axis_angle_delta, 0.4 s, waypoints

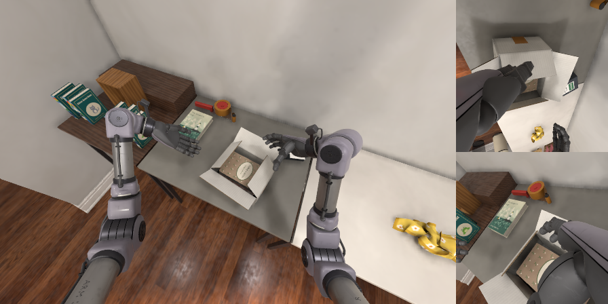R 529 -133 336, -25 81 -54, 90 -1 -43, 96, tips 16 -38 107, 29 132 104, 5 133 105, -19 133 102, -45 125 82. L 613 114 373, 7 -99 14, -1 14 99, 30, tips 56 -104 74, 30 -143 97, 5 -154 102, -20 -144 98, -44 -123 85. Base. Head 0 58. Camera 229 0 837, 53 0 -85, 0 -100 0

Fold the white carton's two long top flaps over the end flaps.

right position: 0.0 0.0 0.0; rotation: 0.13 -0.53 -0.84 0.1; thumb: 0.0 0.0 0.0; index: 0.0 0.0 0.0; middle: 0.0 0.0 0.0; ring: 0.0 0.0 0.0; little: 0.0 0.0 0.0
left position: 0.0 -0.1 0.0; rotation: -0.55 -0.06 -0.83 0.1; index: 0.0 0.0 0.0; ring: 0.0 0.0 0.0; little: 0.0 -0.1 -0.1
base: 2.2 -10.7 13.4
head: 0.2 0.0
